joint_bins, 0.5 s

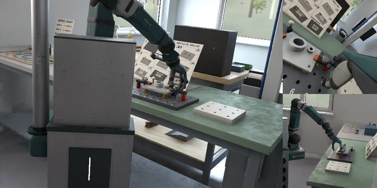R joints 56 -4 127 20 0, 319 -360 935, 0 0 -100, 56 -83 0, 38, tips 15 20 124, 21 74 126, 4 73 126. Torso joints 480. Base. Camera -976 -55 1272, 96 -10 -28, -8 -99 9

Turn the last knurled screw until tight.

114 114 137 133 128 105 128 128 128 128 128 128 128 129 128 128 128 128 128
